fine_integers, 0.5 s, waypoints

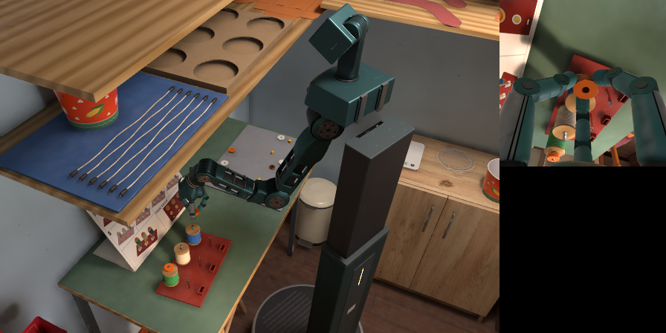R 379 319 1000, 0 0 -100, -93 -37 0, 24, tips 0 -17 152, 19 11 151, -20 11 152. Base. Camera -610 916 2223, 56 -50 -66, -66 -75 1
37925,31938,99999,-26030,17587,-74,2443,0,-1686,15193,1917,1107,15133,-1953,1128,15195,0,0,0

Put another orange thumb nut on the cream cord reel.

31150,41171,102483,-27844,14470,-50,969,0,-647,14684,700,497,14619,-447,224,14490,-1,0,-4
